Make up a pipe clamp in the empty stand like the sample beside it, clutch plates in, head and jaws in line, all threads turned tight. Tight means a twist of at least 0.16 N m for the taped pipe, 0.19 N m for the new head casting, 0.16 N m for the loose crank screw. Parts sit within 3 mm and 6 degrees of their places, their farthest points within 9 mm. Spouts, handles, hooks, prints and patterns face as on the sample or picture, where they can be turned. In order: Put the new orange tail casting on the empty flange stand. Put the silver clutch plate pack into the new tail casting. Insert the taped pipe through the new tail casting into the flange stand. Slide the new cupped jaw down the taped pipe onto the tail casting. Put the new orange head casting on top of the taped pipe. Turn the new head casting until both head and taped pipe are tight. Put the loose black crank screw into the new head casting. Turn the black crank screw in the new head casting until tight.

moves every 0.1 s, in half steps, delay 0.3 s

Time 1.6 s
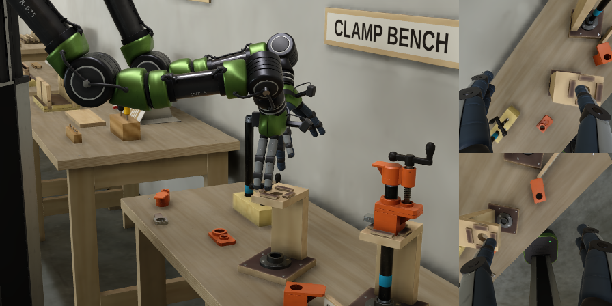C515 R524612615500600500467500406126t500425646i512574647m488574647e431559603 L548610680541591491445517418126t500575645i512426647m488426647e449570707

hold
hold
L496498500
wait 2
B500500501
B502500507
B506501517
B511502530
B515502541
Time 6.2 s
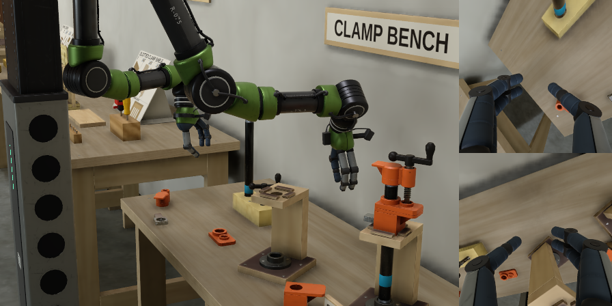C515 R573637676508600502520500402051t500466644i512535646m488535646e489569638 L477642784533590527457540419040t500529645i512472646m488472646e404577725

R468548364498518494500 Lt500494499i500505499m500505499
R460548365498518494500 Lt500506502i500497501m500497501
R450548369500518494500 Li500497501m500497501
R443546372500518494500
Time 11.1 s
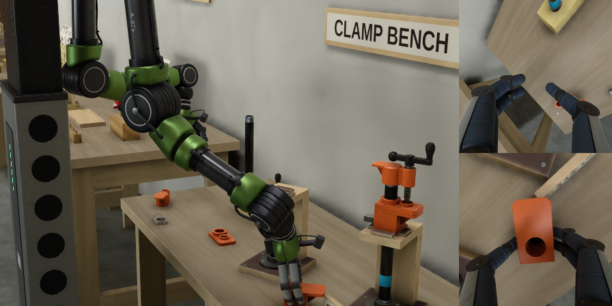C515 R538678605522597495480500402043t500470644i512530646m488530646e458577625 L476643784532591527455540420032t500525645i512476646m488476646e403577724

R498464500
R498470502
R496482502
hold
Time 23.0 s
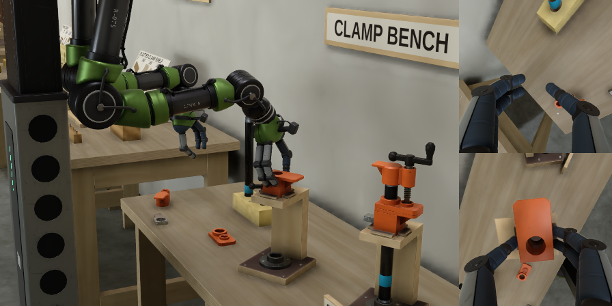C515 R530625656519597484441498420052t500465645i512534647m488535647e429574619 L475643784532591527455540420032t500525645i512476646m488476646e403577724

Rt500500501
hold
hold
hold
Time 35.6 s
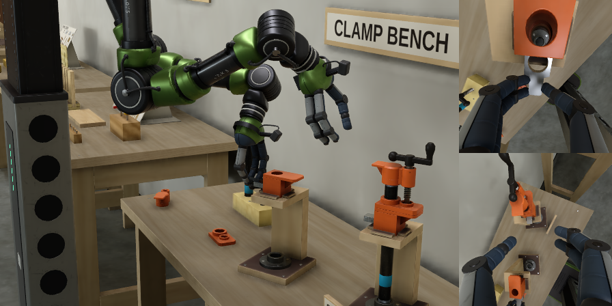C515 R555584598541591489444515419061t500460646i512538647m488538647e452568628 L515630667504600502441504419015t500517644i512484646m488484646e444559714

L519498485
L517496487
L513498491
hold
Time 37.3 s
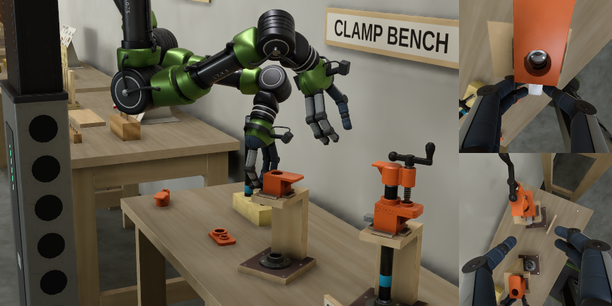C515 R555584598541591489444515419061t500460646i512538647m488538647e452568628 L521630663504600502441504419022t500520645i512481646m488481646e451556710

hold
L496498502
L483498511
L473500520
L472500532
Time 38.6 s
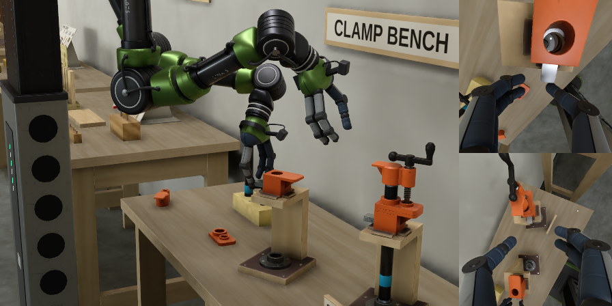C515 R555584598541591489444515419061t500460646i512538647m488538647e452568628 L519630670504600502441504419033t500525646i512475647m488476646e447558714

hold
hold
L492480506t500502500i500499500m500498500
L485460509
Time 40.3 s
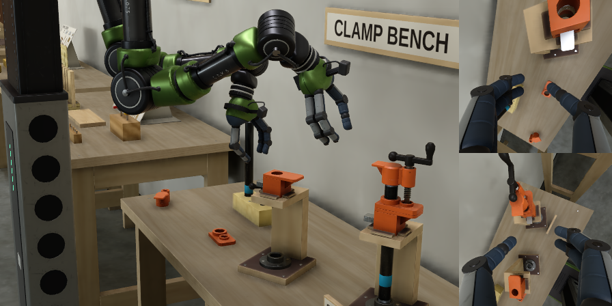C515 R555584598540591489444515419061t500460646i512538647m488538647e452568628 L517618685533594510423533445036t500527646i512474647m488474646e430565721

L497498578519542479500
L497492580521542483500
L497490580521542485500
L497486580523544487500
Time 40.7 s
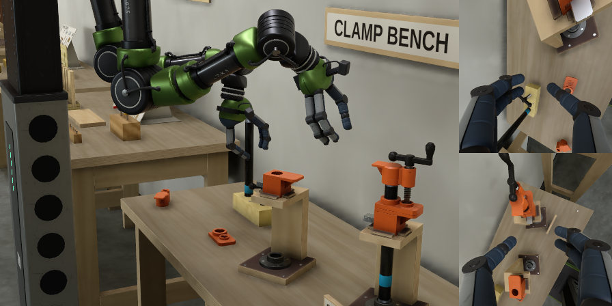C515 R555584598540591489444515419061t500460646i512538647m488538647e452568628 L517619695545589511419546464036t500527646i512474647m488474646e425566724

L497484582523544489500
L495480584525544491500
L497478584524544493500
L495476584526544496500
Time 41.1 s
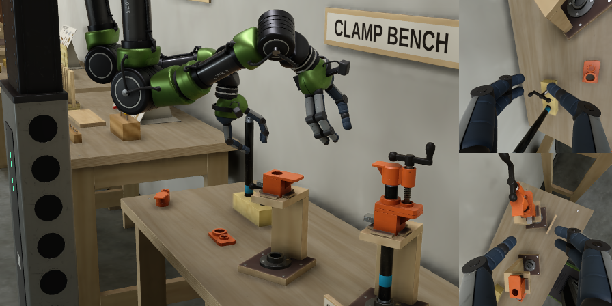C515 R555584598541591489444515419061t500460646i512538647m488538647e452568628 L517617709556583507418556492036t500527646i512474647m488474646e416568727

L495474584526542498500
L495470582526542502500
L495470582526542504500
L497466582528542508500
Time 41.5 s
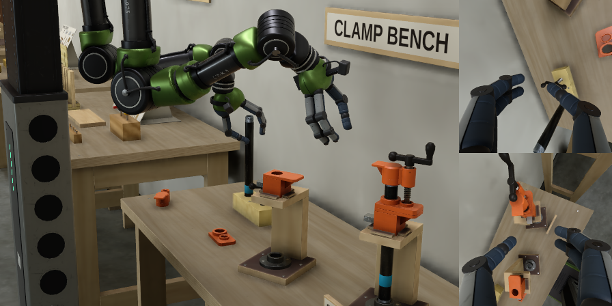C515 R555584598541591489444515419061t500460646i512538647m488538647e452568628 L517614720560580504420558516036t500527646i512474647m488474646e413568728

L497464582527542510500
L497462580527542512500
L497462580525540516500
L497464578525540518500
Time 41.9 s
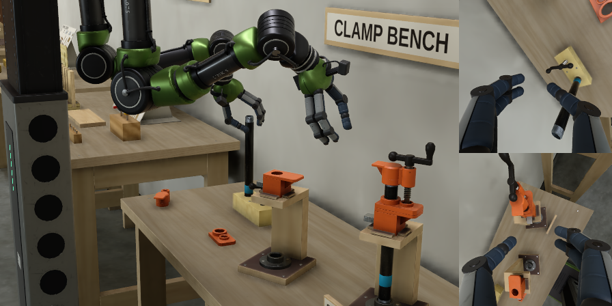C515 R555584598541591489444515419061t500460646i512538647m488538647e452568628 L517610733559581501426553542036t500527646i512474647m488474646e411568729

L498466576525538521500
L498472572525536525500
L498480568524534527500
L498492564524532529500
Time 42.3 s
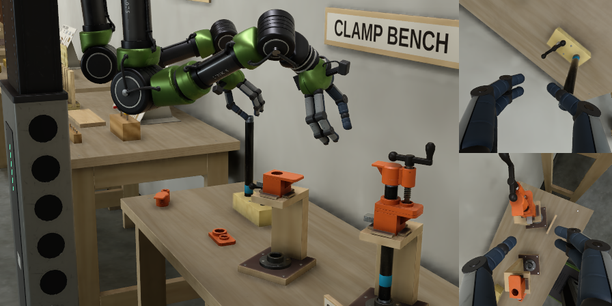C515 R555584598541591489444515419061t500460646i512538647m488538647e452568628 L516603747552585500436539567036t500527646i512474647m488474646e415568730

L499502558524532531500
L499510552522528531500
L499514544518526531500
L498516534514520527500
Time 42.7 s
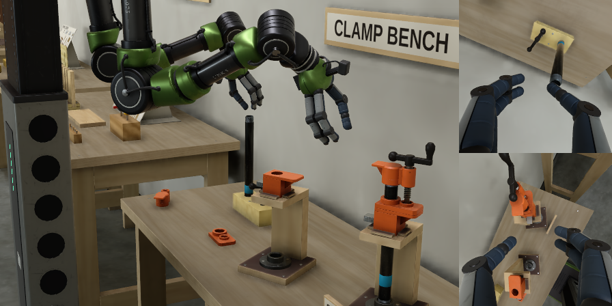C515 R555584598541591489444515419061t500460646i512538647m488538647e452568628 L516601757541591502445523580036t500527646i512474647m488474646e420567731

L498514526511516521500
hold
hold
L498500502502502502500
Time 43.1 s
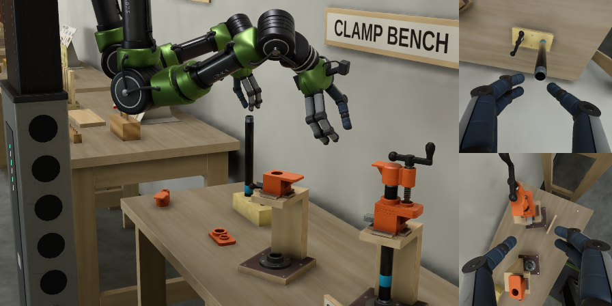C515 R555584598541591489444515419061t500460646i512538647m488538647e452568628 L516603765524597507456504590036t500527646i512474647m488474646e427566732

L498498500502500500500
L498498500
hold
L498502500
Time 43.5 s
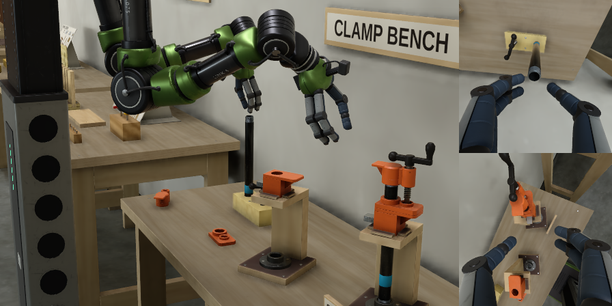C515 R555584598541591489444515419061t500460646i512538647m488538647e452568628 L516604766520598509458501591036t500527646i512474647m488474646e428566732

L498518500
L498538500
L498554498
L498562498
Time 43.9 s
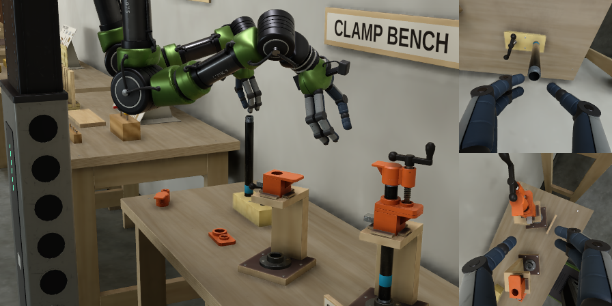C515 R555584598541591489444515419061t500460646i512538647m488538647e452568628 L516604766520598509458500591036t500527646i512474647m488474646e428566732

L498560498
L498552498
L498534500
L498518500
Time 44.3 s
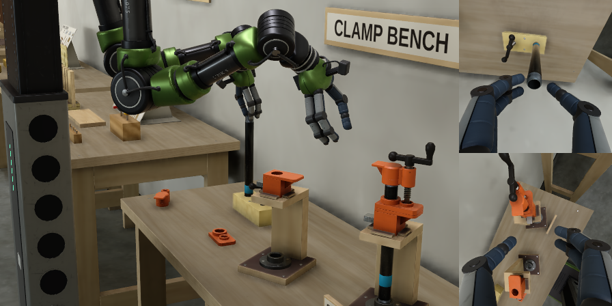C515 R555584598541591489444515419061t500460646i512538647m488538647e452568628 L516612766520598509458500591036t500527646i512474647m488474646e427566732

hold
hold
hold
Lt500496500i500504500m500504500
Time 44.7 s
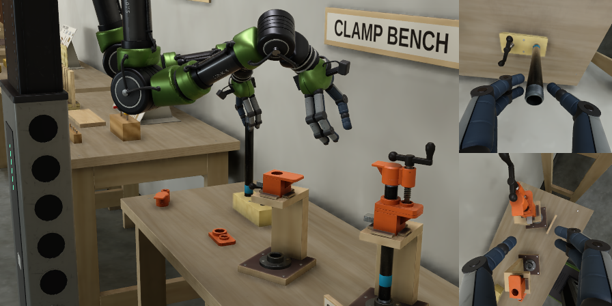C515 R555584598541591489444515419061t500460646i512538647m488538647e452568628 L516618766520598509458500591036t500527646i512474647m488474646e427566732

Lt500488500i500512500m500511500
Lt500488500i500512500m500511500
Lt500495500i500504500m500504500
Lt500492496i500507497m500505498
Lt500480490i500516493m500513495
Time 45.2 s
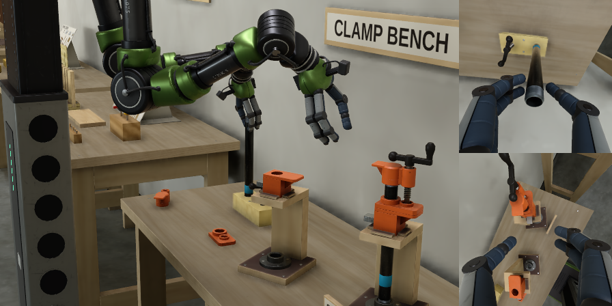C515 R555584598541591489444515419061t500460646i512538647m488538647e452568628 L516618766520598509458500591029t500523646i512478647m488477646e427566732

Lt500470483i500525488m500522490
Lt500474486i500523490m500519492
L498496500t500479490i500521492m500515494
L498484500t500481491i500520492
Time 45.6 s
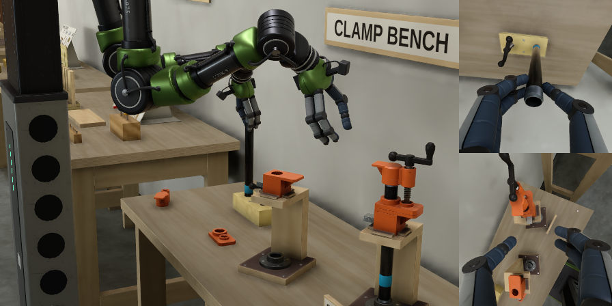C515 R555584598541591489444515419061t500460646i512538647m488538647e452568628 L516618766520598509458500591017t500517644i512481647m488484646e427566732

L498472500
L498450500t500479491i500521492
L498434500t500476488i500523490m500518492
L498426500t500473486i500526489m500520491
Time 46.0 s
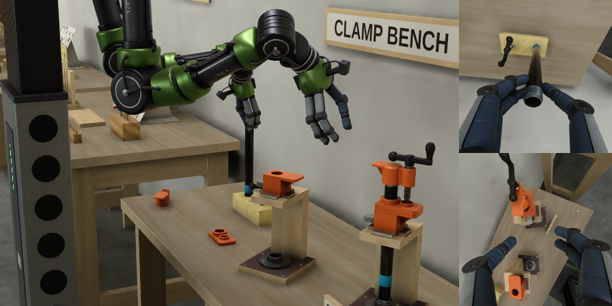C515 R555584598541591489444515419061t500460646i512538647m488538647e452568628 L516618766520598509458500591016t500516644i512482646m488485645e427566732

L496432500t500472485i500527488m500521491
L496452500502500500500
hold
L498486500
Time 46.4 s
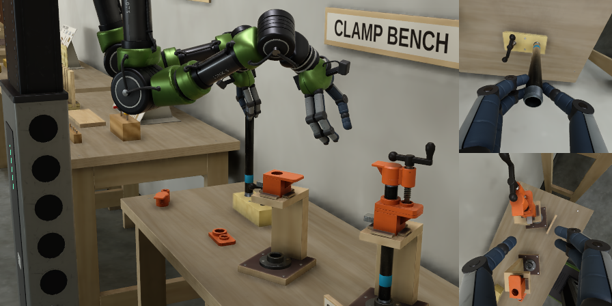C515 R555584598541591489444515419061t500460646i512538647m488538647e452568628 L516607766520598509458500591016t500516644i512482646m488485645e428566732

hold
hold
hold
L501480486500506498500
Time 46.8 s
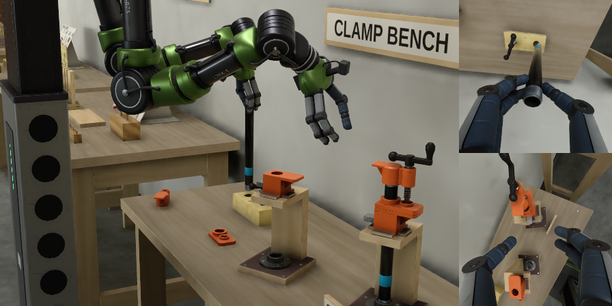C515 R555584598540591489444515419061t500460646i512538647m488538647e452568628 L516604766520597510458500591016t500516644i512482646m488485646e428566732

L506462472502516498500
L509438450504526500500
L512420435506536500500
L515408417506542500500
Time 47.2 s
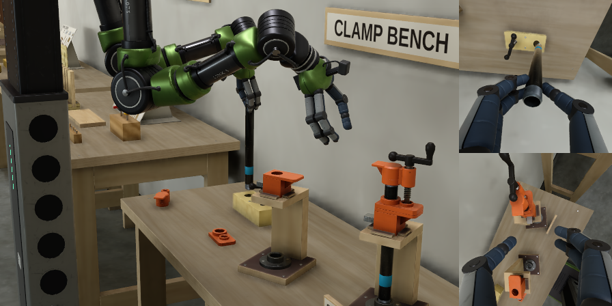C515 R555584598540591489444515419061t500460646i512538647m488538647e452568628 L517603764521597509461500592016t500516644i512482646m488485646e428566732

L516404407504548498500
L518408397504550498500
L518414393504550496500
L519420385502550496500
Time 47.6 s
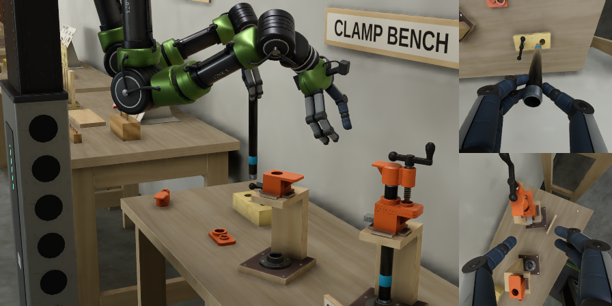C515 R555584598541591489444515419061t500460646i512538647m488538647e452568628 L519590753522597508481496598016t500516644i512482646m488485646e429566729

L519426381500550496500
L519430375500552498500
L520434373498550498500
L518438369498550498500t500473486i500528487
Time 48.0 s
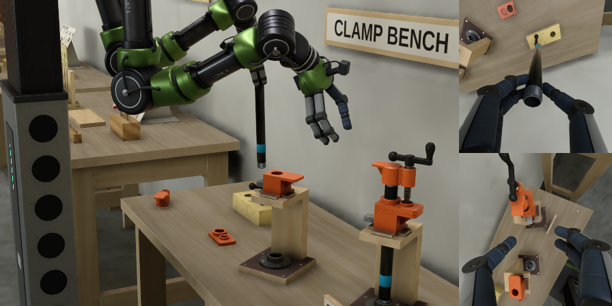C515 R555584598540591489444515419061t500460646i512538647m488538647e452568628 L523579737525597504505495600016t500516644i512482646m488485646e431565727

L516440367498550498500
L514440367498550500500
L512442366498548500500
L510442366498548502500
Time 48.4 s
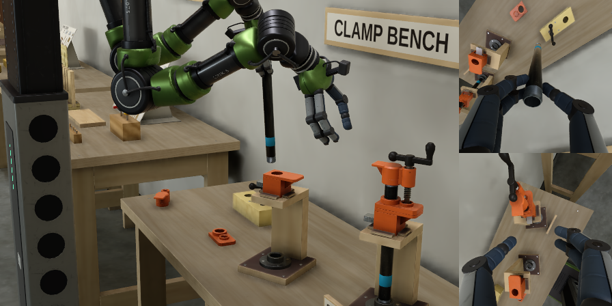C515 R555584598540591489444515419061t500460646i512538647m488538647e452568628 L527569717526597497531495595016t500516644i512482646m488485646e436564722

L508442366500548502500
L506444366500550504500
L504448368500550504500
L502458372500550506500
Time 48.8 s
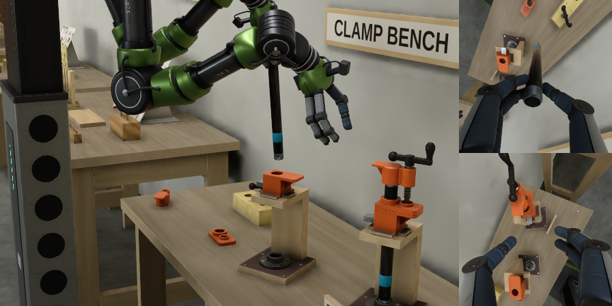C515 R555584598540591489444515419061t500460646i512538647m488538647e452568628 L529561696523597490555496583016t500516644i512482646m488485646e442561715

L499470380500550506500
L496486392498546508500
L496498406495544510500
L494504426495536510500
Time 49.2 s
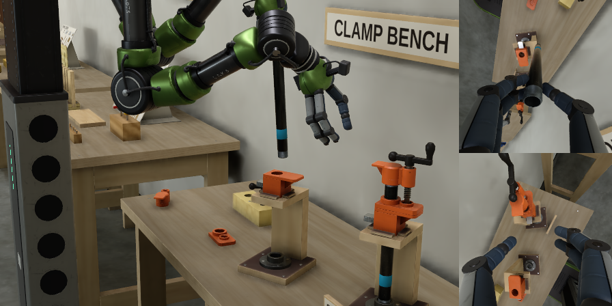C515 R555584598540591489444515419061t500460646i512538647m488538647e452568628 L531554675517597485576497565016t500516644i512482646m488485646e449555706

L495506446496528508500
L496504468
hold
L494498496
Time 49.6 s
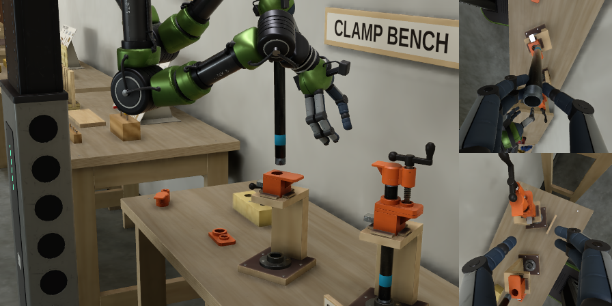C515 R555584598540591489444515419061t500460646i512538647m488538647e452568628 L531554660508598480589502546015t500516644i512482646m488485645e453552700

hold
hold
hold
L496506502
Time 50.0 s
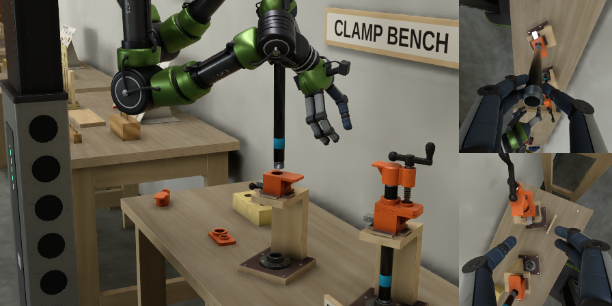C515 R555584598540591489444515419061t500460646i512538647m488538647e452568628 L530554656505598479591504542015t500516644i512482646m488485646e453551699

L496516500502500502500
L496522500
L496520500t500474487i500528486
L496516502
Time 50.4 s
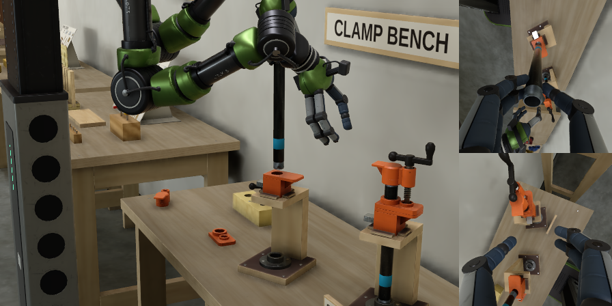C515 R555584598540591489444515419061t500460646i512538647m488538647e452568628 L530555656505598479591504542015t500516644i512482646m488485646e453551699

L496512502
hold
hold
hold
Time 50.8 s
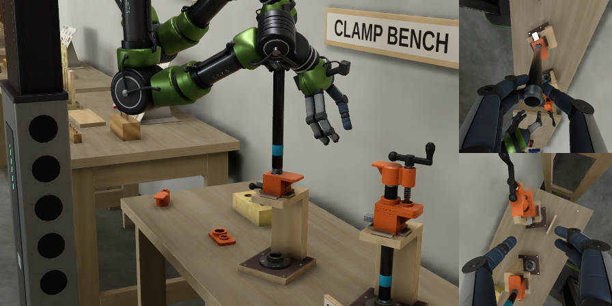C515 R555584598540591489444515419061t500460646i512538647m488538647e452568628 L530559656504598480591505542016t500516644i512482646m488485646e452552700

L498496502
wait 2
L496510502
L496524502
L496540502
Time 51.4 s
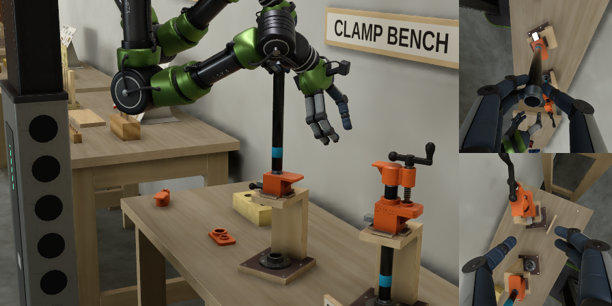C515 R555584598540591489444515419061t500460646i512538647m488538647e452568628 L530560656504598480591504542016t500516644i512482646m488485646e452552700

L496546502
L496548502
L496550502
L496560502
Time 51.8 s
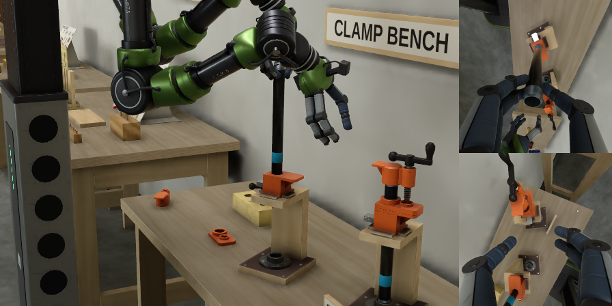C515 R555584598540591489444515419061t500460646i512538647m488538647e452568628 L530564656504598480591505542016t500516644i512482646m488485646e450553701

L496570502
L496582502
L496592502
L496596502
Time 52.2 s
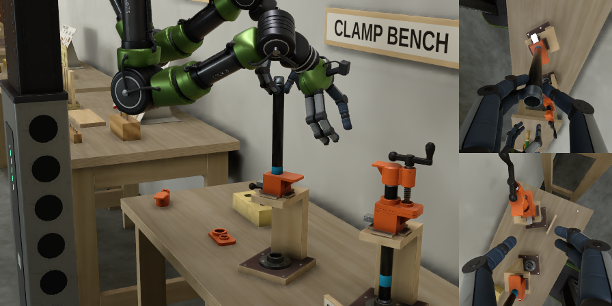C515 R555584598540591489444515419061t500460646i512538647m488538647e452568628 L530575656504598480591505542016t500516644i512482646m488485646e446556704

L496600502i500529485
L496600502
L496600502
L496590502
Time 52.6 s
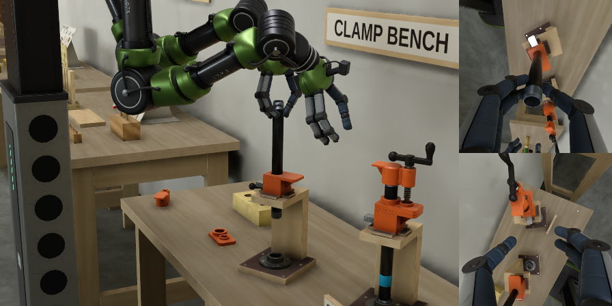C515 R555584598540591489444515419061t500460646i512538647m488538647e452568628 L530588656504598480591505542016t500516644i512482646m488485646e443558706

L496576502
L496556502
L496538502
L498524502
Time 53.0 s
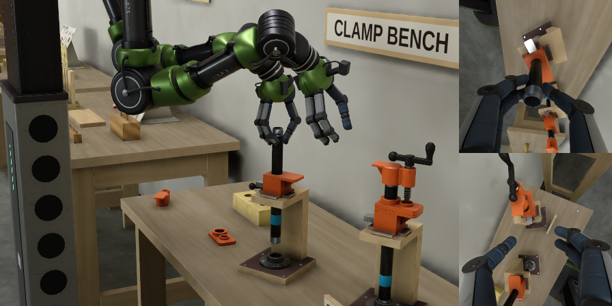C515 R555584598540591489444515419061t500460646i512538647m488538647e452568628 L530604656504598480591505542015t500516644i512482646m488485645e440560708

L498516502
L498514502
L498510502
L496506502
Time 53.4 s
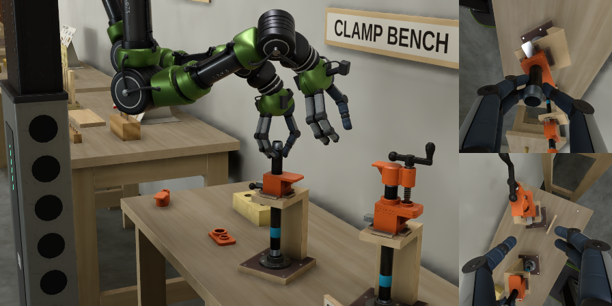C515 R555584598540591489444515419061t500460646i512538647m488538647e452568628 L530612656504598480591505542015t500516644i512482646m488486645e440560708

hold
hold
L498500502t500480492i500523490m500515494
Lt500493498i500508497m500505498
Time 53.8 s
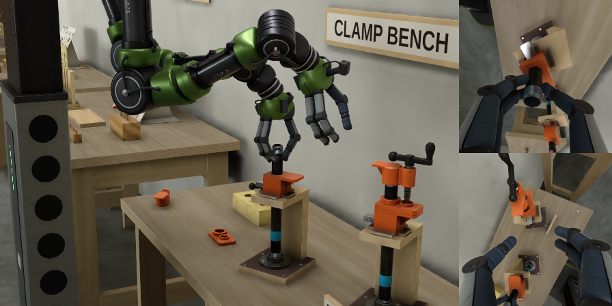C515 R555584598540591489444515419061t500460646i512538647m488538647e452568628 L530613656505598480591504542015t500516644i512482646m488486646e440560708

L496498502t500501500i500499500m500499500
L496496502t500502500i500498500m500498500
L496488502t500503500i500497500m500497500
L498478502t500504500i500496500m500497500
L498460502t500507500i500494500m500492500
L498446502i500496500
L498436500t500504501
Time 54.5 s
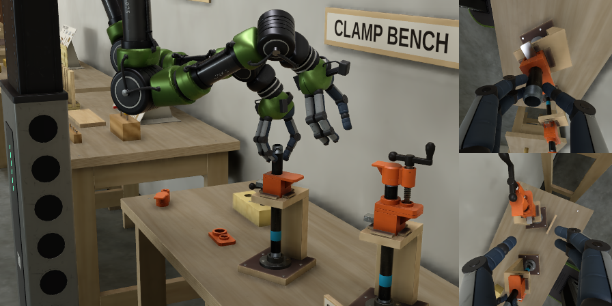C515 R555584598540591489444515419061t500460646i512538647m488538647e452568628 L530613656504598480591504542022t500519645i512479647m488482646e440560708

L496436500t500502501
L496452500
hold
hold
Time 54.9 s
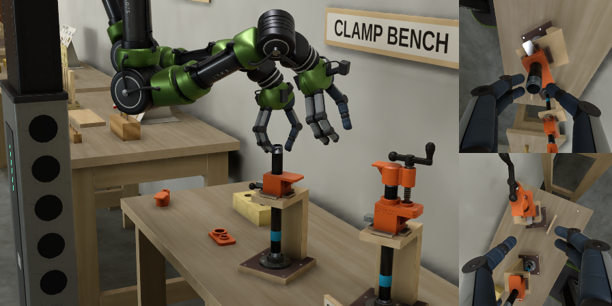C515 R555584598541591489444515419061t500460646i512538647m488538647e452568628 L530604656505598480591504542034t500526645i512474647m488475646e440560708

L498494502
hold
hold
L483492517t500504500i500496500m500496501
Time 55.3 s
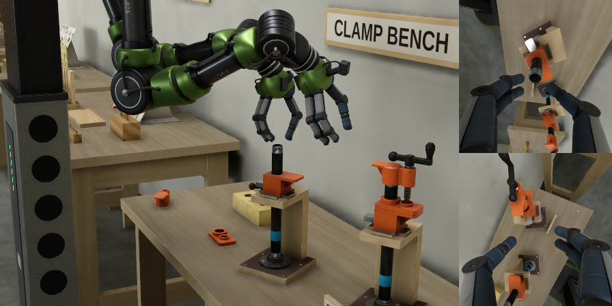C515 R555584598540591489444515419061t500460646i512538647m488538647e452568628 L530600656504598480591504542035t500527646i512474647m488474646e441560708

L468490534502500500500t500513500i500487500m500487501
L448500561504502500500t500512500
L435518578m500491500
L433550588506502498500
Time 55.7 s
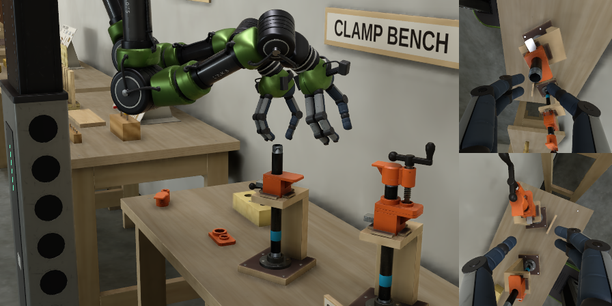C515 R555584598540591489444515419061t500460646i512538647m488538647e452568628 L530600657504598480591504542037t500527646i512474647m488474646e440560708

L437580588508502496500
L443602583508502496500
L447616575508502498500
L450620571508502498500
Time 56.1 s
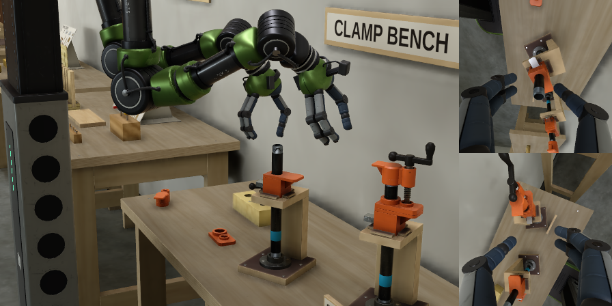C515 R555584598541591489444515419061t500460646i512538647m488538647e452568628 L521602667504598482591504541060t500539646i512462647m488462647e431564715

L452624571510502499500
L452624569510502499500
L454626569510502501500
L454626567508502500500
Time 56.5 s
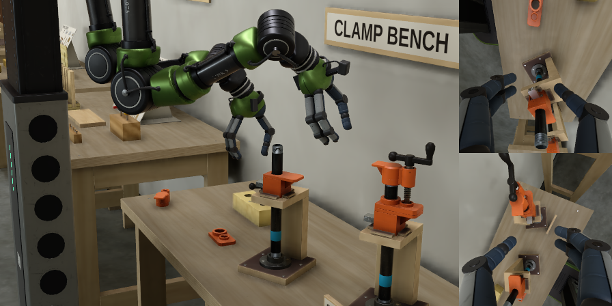C515 R555584598540591489444515419061t500460646i512538647m488538647e452568628 L512621681505599487592500540060t500539646i512462647m488462647e417568724

L454626567508504502500
L454628565508504502500
L456626566510502505500
L460624560510502505500
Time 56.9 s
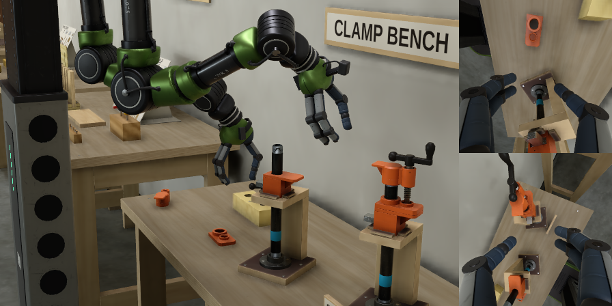C515 R555584598541591489444515419061t500460646i512538647m488538647e452568628 L506639690505599491592499539060t500539646i512462647m488462647e412568727

L465614554510502505500
L471596542508502504500
L478572531
L485544519504502502500
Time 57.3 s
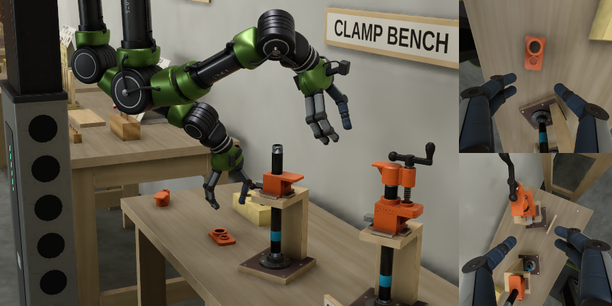C515 R555584598541591489444515419061t500460646i512538647m488538647e452568628 L499661702502600497593499538060t500539646i512462647m488462647e411568728

L489522509
hold
hold
hold
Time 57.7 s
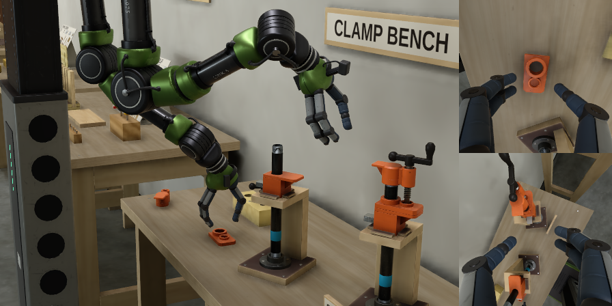C515 R555584598540591489444515419061t500460646i512538647m488538647e452568628 L496672706500600499593500537060t500539646i512462647m488462647e413568727

hold
hold
L500500500
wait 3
L498512500
